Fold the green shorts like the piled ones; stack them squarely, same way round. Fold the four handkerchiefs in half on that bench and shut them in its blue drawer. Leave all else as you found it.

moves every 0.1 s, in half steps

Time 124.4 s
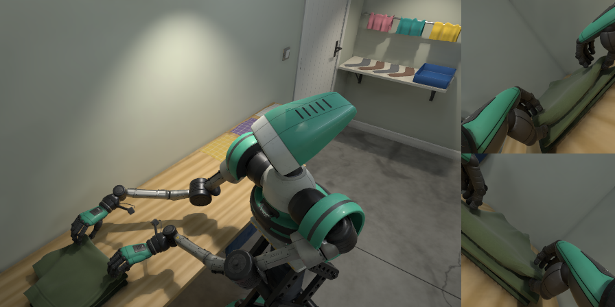C534 R364749471460581457458442430028t514525624i521568625m504568625r488568622l473569610e473729519 L405749438443577470567564537028t515475624i521432626m504432625r488432622l472430609e514709409

R503496503 L503498503
Lt500499500
hold
R500498500
R500498500500500498500
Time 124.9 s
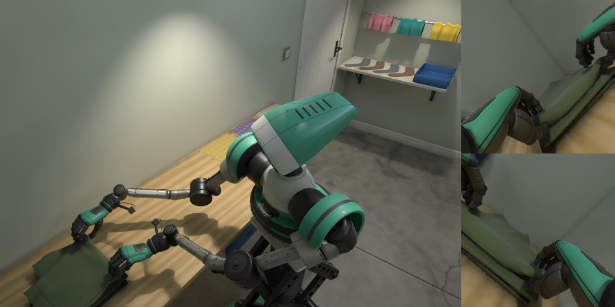C534 R364749471460581457458442430027t515526624i521568625m504567625r488568622l473569610e473729520 L405749439443577470567564537026t515474624i521433625m504433625r488432622l472430609e514710409

hold
L500498500
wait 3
L498500500
hold
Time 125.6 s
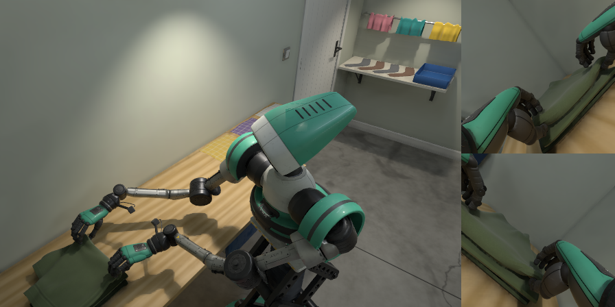C534 R364749471460581457457442430027t515526624i521568625m504567625r488568622l473570610e473729520 L405749439443577469567564537026t515474624i521433625m504433625r488432622l472430609e514709409

hold
hold
R505500503 L505498503
R508500508 L508500508498500500500
R513500516 L513500514
